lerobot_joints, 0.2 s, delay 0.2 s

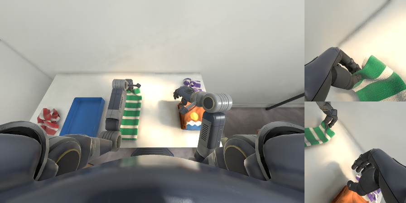R joints 1 -3 2 135 18 -93 -20, 368 -148 243, 8 4 -100, 90 42 9, 30, tips 15 24 124, 21 69 126, 4 69 126, -13 70 121, -27 72 109. L joints -6 19 3 76 -2 -58 1, 567 167 67, 0 0 -100, -100 4 0, 0, tips 15 -37 124, 23 -53 126, 6 -51 126, -12 -47 122, -27 -49 109. Torso joints 703. Base. Head 0 62. Camera 97 0 745, 47 0 -88, 0 -100 0
{"right_j1.pos": 0.6, "right_j2.pos": -3.3, "right_j3.pos": 1.6, "right_j4.pos": 135.1, "right_j5.pos": 18.0, "right_j6.pos": -92.7, "right_j7.pos": -19.8, "right_grip.pos": 31, "right_thumb_x.pos": 14.8, "right_thumb_y.pos": 24.2, "right_thumb_z.pos": 124.2, "right_index_x.pos": 20.8, "right_index_y.pos": 69.5, "right_index_z.pos": 125.6, "right_middle_x.pos": 4.1, "right_middle_y.pos": 69.4, "right_middle_z.pos": 125.6, "right_ring_x.pos": -12.9, "right_ring_y.pos": 70.0, "right_ring_z.pos": 121.4, "right_little_x.pos": -27.1, "right_little_y.pos": 72.2, "right_little_z.pos": 109.1, "left_j1.pos": -6.3, "left_j2.pos": 18.5, "left_j3.pos": 3.5, "left_j4.pos": 75.9, "left_j5.pos": -1.8, "left_j6.pos": -57.5, "left_j7.pos": 0.9, "left_grip.pos": 0, "left_thumb_x.pos": 15.1, "left_thumb_y.pos": -37.4, "left_thumb_z.pos": 123.8, "left_index_x.pos": 22.6, "left_index_y.pos": -52.8, "left_index_z.pos": 126.4, "left_middle_x.pos": 6.1, "left_middle_y.pos": -50.5, "left_middle_z.pos": 126.4, "left_ring_x.pos": -12.4, "left_ring_y.pos": -47.1, "left_ring_z.pos": 121.9, "left_little_x.pos": -27.4, "left_little_y.pos": -49.0, "left_little_z.pos": 109.2, "t1.pos": 702.7, "forward.pos": 0.0, "left.pos": 0.0, "turn_left.pos": 0.0, "pan.pos": -0.1, "tilt.pos": 61.9}

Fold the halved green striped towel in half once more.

{"right_j1.pos": 0.6, "right_j2.pos": -3.3, "right_j3.pos": 1.6, "right_j4.pos": 135.2, "right_j5.pos": 18.0, "right_j6.pos": -92.7, "right_j7.pos": -19.8, "right_grip.pos": 32, "right_thumb_x.pos": 14.8, "right_thumb_y.pos": 24.3, "right_thumb_z.pos": 124.2, "right_index_x.pos": 20.8, "right_index_y.pos": 69.5, "right_index_z.pos": 124.9, "right_middle_x.pos": 4.1, "right_middle_y.pos": 69.9, "right_middle_z.pos": 125.3, "right_ring_x.pos": -12.9, "right_ring_y.pos": 70.1, "right_ring_z.pos": 121.4, "right_little_x.pos": -27.1, "right_little_y.pos": 72.3, "right_little_z.pos": 109.0, "left_j1.pos": -6.2, "left_j2.pos": 17.7, "left_j3.pos": 3.5, "left_j4.pos": 77.8, "left_j5.pos": -1.7, "left_j6.pos": -58.2, "left_j7.pos": 0.8, "left_grip.pos": 0, "left_thumb_x.pos": 19.9, "left_thumb_y.pos": -73.7, "left_thumb_z.pos": 104.3, "left_index_x.pos": 18.4, "left_index_y.pos": -29.0, "left_index_z.pos": 114.9, "left_middle_x.pos": 4.8, "left_middle_y.pos": -37.1, "left_middle_z.pos": 118.8, "left_ring_x.pos": -12.4, "left_ring_y.pos": -47.6, "left_ring_z.pos": 121.8, "left_little_x.pos": -27.1, "left_little_y.pos": -49.3, "left_little_z.pos": 109.1, "t1.pos": 702.8, "forward.pos": -0.1, "left.pos": -0.2, "turn_left.pos": 0.0, "pan.pos": -0.1, "tilt.pos": 61.9}
